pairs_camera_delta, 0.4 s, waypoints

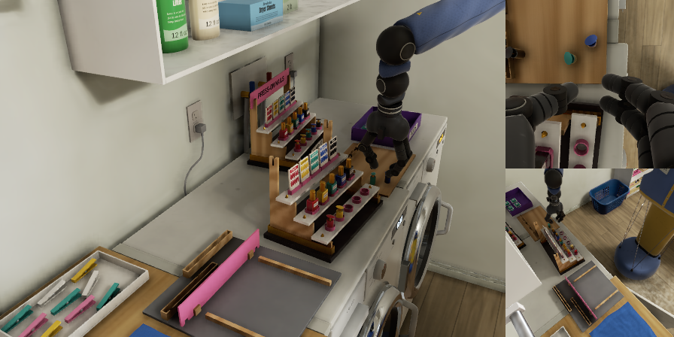R 363 -9 1344, 8 77 63, 83 30 -48, 27, tips 0 -26 177, 15 24 179, -15 24 178. Camera 720, -4 -89 -46

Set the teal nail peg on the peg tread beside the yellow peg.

position x=-18 y=+6 z=+61 rotation rx=+1.9 ry=+23.2 rz=+10.6 grip=+1 thumb thumb_x=+0 thumb_y=+0 thumb_z=+0 index index_x=+0 index_y=+0 index_z=+0 middle middle_x=+0 middle_y=+0 middle_z=+0
